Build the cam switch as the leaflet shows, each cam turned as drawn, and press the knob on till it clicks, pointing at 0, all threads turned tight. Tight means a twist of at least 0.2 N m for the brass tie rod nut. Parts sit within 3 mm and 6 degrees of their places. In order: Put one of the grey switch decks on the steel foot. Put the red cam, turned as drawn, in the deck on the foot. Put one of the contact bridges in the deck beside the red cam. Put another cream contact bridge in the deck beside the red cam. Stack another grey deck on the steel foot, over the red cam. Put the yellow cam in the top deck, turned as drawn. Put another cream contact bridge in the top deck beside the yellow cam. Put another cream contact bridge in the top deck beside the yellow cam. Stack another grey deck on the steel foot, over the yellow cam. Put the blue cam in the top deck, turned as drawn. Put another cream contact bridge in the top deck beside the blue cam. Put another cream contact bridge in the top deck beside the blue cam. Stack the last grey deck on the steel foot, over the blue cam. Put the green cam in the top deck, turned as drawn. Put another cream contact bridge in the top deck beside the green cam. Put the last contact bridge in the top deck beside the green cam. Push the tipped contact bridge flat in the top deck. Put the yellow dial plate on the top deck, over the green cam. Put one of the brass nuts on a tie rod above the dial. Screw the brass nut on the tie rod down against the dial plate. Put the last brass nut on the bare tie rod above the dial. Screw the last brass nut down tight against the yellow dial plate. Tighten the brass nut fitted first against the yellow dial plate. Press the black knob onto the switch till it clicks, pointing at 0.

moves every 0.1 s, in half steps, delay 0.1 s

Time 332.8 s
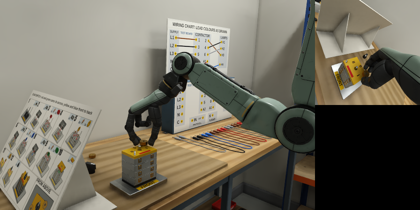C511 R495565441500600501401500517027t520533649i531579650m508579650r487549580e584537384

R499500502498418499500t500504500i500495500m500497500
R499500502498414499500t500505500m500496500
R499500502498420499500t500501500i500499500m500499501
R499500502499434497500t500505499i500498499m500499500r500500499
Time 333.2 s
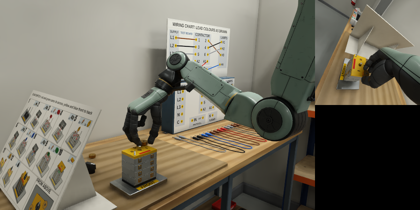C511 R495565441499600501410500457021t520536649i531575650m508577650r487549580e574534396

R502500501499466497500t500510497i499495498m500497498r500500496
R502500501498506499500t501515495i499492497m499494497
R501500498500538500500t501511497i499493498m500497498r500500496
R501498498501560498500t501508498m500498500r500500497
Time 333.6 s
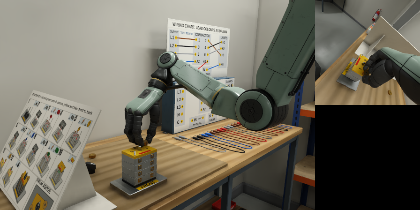C511 R495565441500600500424500435017t519539648i531575650m508574649r487549576e569532402

R501498498501572498500t502509498r500500497
R499500497500580500500t502511497i499493498m500496499r500500497
R499500497502580501500t502513496i498491498m500495498r500501497
R501500498502576501500t503514496r500501497
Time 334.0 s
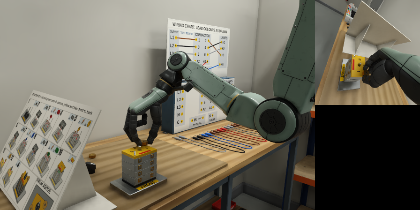C511 R495565441501600500401501489016t519539648i531575650m508574649r487549572e580536388

R500500500502570501500r500501497
R498500499502568501500r500501497
R498500499502566501500
R500500500502564501500t502513497i499493498m500497499r499502499
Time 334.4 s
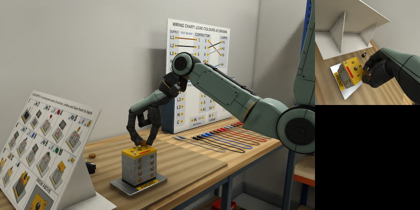C511 R495565441500600500409500542016t519539648i531574650m508573649r487550568e587537380

R498500499501564498500t502512497
R498500499501564498500t502510497i499493498m500498499
R497500501502564501500t502508498i499495499m500499500
R497500501502566501500t502506499i499496499
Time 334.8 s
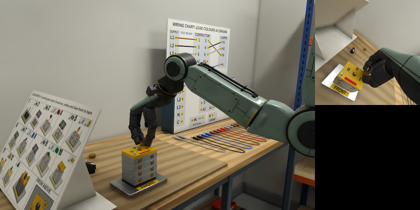C511 R495565440500600500434500576016t519539648i531574650m508574649r486552568e587537379

R500500500500568500500t502506499m499500500
R497500501498572499500t502504499i499497499m500501500r501499501
R497500501499572497500t502503499i499497499r501498503
R499500502501570498500i499498499
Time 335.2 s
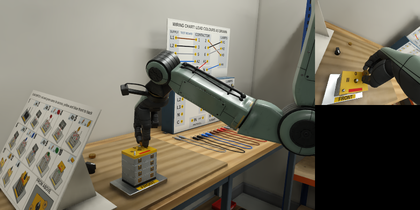C511 R495565440499600500481500598018t519538649i531575650m508574649r486552568e580537381

R499500502501556498500t501502500i500499500r499500500
R500500500498540499500t500501500i500501500r499502498
R500500500498522499500
Rt500500499i500501500m499501500
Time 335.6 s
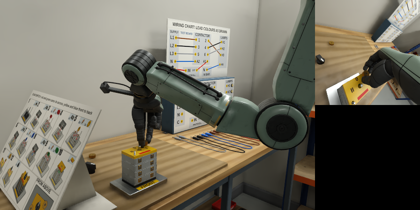C511 R494565440499600501525499597020t519536649i531575650m508575649r486552569e569535384

Rt500499500i500502500
Rt501498500i500503500m500503500
Rt501497500i500503500
R500500500500490500500m500501500
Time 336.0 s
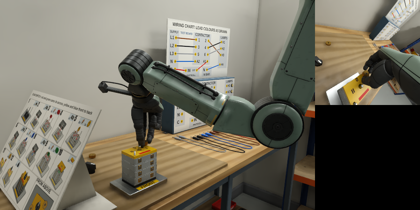C511 R494565440500600501526499597023t519535649i531577650m507576649r486552568e568535384

R500500500500476500500t500499500r501498504
R503500499500458500500m500501500r501497507
R504500500498442499500r501497508
R502500501500432500500r500499506
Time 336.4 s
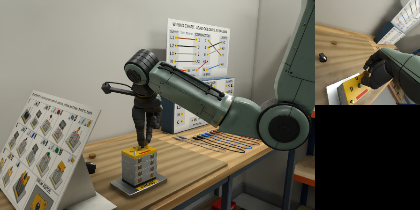C511 R494565440500600500508500600027t520533649i531579650m508578649r487550572e573536383

R500500500500428500500r500499504
R500500500499428502500
R502500501499432502500r500500502
R502500501501434503500
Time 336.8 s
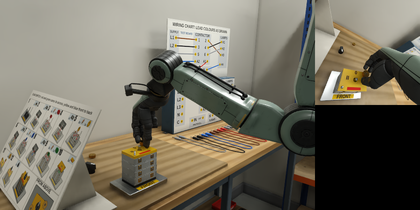C511 R494565441501600500457500590027t520533649i531579650m508579649r487548578e584537380

R502500501501436503500
R502500501499438502500
R500500500500438500500
R499500502500438500500
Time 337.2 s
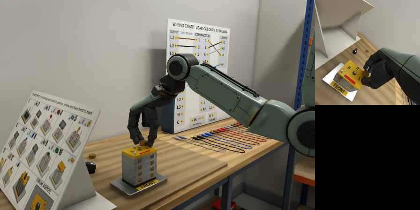C511 R495565441500600500419500559027t520533649i531579650m508579649r487549580e588537379

R499500502498436499500
R502500501498434499500
R502500501500428500500
R501500503500422500500t500502500i500498500
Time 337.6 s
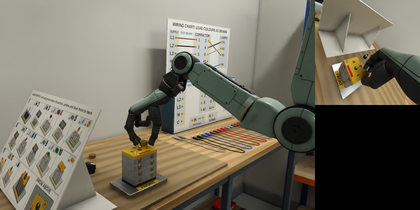C511 R495565441500600501401500514027t520533649i531579650m508579649r487549580e583537385

R499500502498418499500t500505500i500495500m500497501
R499500502498414499500m500496501
R499500502498422499500
R499500502499438497500t500505499i499497499m500499499r500500499
